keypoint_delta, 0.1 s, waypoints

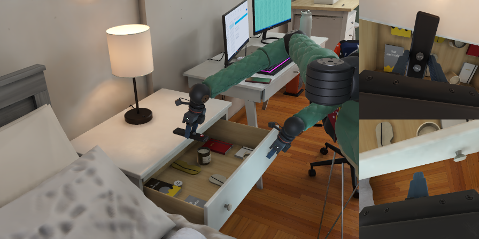R 368 967 1499, -41 87 28, 57 0 82, 0. L 1 803 1462, -22 96 15, 57 0 82, 43. Camera 1111, -3 45 89, 100 6 0

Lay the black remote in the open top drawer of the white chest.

R500506502498500499498500499 L546530485494500490506500506
